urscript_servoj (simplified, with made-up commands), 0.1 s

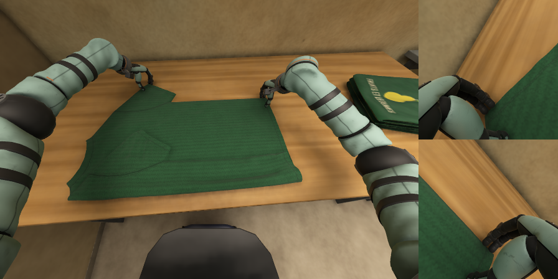R joints 63 49 -30 90 70 -91 60, 666 -229 18, 0 0 -100, 100 8 0, 41, tips 12 13 105, 18 66 105, 3 67 106. L joints 90 49 -68 42 114 -58 -3, 761 283 18, 0 0 -100, -91 42 0, 36, tips 12 -15 104, 18 -64 105, 3 -64 105. Torso joints 135. Base. Head 0 42. Camera 218 0 426, 53 0 -85, 0 -100 0
right: servoj([1.0965, 0.8467, -0.5254, 1.5697, 1.2286, -1.5927, 1.0555])
right: rq_move(124)
right: set_thumb([0.012, 0.013, 0.105])
right: set_index([0.018, 0.066, 0.105])
right: set_middle([0.003, 0.067, 0.106])
left: servoj([1.5624, 0.8606, -1.1841, 0.7315, 1.9861, -1.0129, -0.0477])
left: rq_move(142)
left: set_thumb([0.012, -0.015, 0.104])
left: set_index([0.018, -0.064, 0.105])
left: set_middle([0.003, -0.064, 0.105])
set_torso([0.135])
set_base([0.000, 0.000, 0.0000])
set_head([0.0010, 0.7330])

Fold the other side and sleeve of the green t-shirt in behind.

right: servoj([1.0879, 0.8413, -0.5279, 1.5641, 1.2144, -1.5775, 1.0487])
right: rq_move(122)
right: set_thumb([0.012, 0.012, 0.105])
right: set_middle([0.003, 0.066, 0.105])
left: servoj([1.5517, 0.8509, -1.1805, 0.7199, 1.9806, -0.9998, -0.0607])
left: rq_move(141)
set_head([-0.0003, 0.7314])
